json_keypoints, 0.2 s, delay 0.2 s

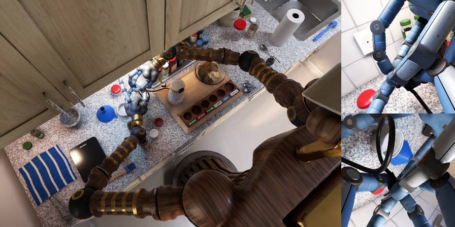R 732 126 168, 9 77 -63, 50 51 70, 26, tips 0 -28 177, 22 4 176, -1 18 173, -17 2 173. L 720 132 165, 87 -48 -15, -35 -80 49, 19, tips 0 20 178, 126 0 171, 0 -19 179, -127 0 171. Base. Camera 171 337 1333, 25 -23 -94, -60 -80 3
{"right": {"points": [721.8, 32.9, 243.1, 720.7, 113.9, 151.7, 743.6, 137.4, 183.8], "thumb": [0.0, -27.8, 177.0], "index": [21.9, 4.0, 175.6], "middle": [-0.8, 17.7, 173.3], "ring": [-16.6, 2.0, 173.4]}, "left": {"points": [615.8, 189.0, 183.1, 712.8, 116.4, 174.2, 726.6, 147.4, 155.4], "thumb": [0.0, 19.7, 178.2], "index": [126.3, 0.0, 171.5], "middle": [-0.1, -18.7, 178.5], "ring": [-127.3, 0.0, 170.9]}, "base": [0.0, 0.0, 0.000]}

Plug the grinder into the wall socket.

{"right": {"points": [722.2, 32.8, 243.2, 715.4, 108.2, 144.1, 749.6, 143.0, 191.6], "thumb": [0.0, -38.9, 179.0], "index": [38.0, 0.0, 178.6], "middle": [0.2, 37.8, 178.3], "ring": [-37.7, 0.0, 178.4]}, "left": {"points": [615.3, 189.3, 183.1, 714.9, 122.5, 170.8, 723.5, 141.9, 159.0], "thumb": [0.0, -10.2, 157.9], "index": [115.9, 0.0, 177.0], "middle": [0.0, 23.2, 145.6], "ring": [-116.9, 0.0, 176.5]}, "base": [0.1, 0.0, 0.000]}
